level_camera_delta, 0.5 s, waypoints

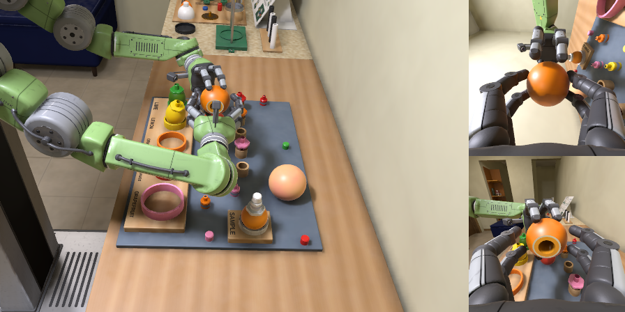R -13 543 822, -2 -1 100, 100 -1 2, 75, tips 19 -48 147, 18 43 146, -18 44 146, -18 -45 147. L -14 542 845, 36 0 -93, 0 100 0, 57, tips 19 38 147, 18 -35 146, -18 -33 146, -18 36 146. Base. Camera 1604, 4 65 76, 100 -6 0

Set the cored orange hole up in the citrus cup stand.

R499500505500500500484t500509500i500494501m500491500r500509500 L500500500500500500485t500487498i500519496m500520495r500480496 B500500500
